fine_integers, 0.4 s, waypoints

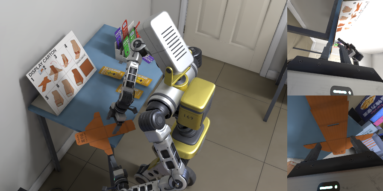R 342 104 806, 27 32 -91, -76 65 0, 95. L 236 273 768, 75 -66 -3, 3 -2 100, 30. Base. Camera -318 1042 2363, 29 -59 -76, -88 -47 2
34166,10447,80591,-11531,24813,2525,9455,23580,27276,76775,14981,6797,6571,2990,0,0,0

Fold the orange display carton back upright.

36139,8338,87081,-17324,21534,4031,9455,27147,24439,76232,14996,6800,6574,2990,9,-6,1
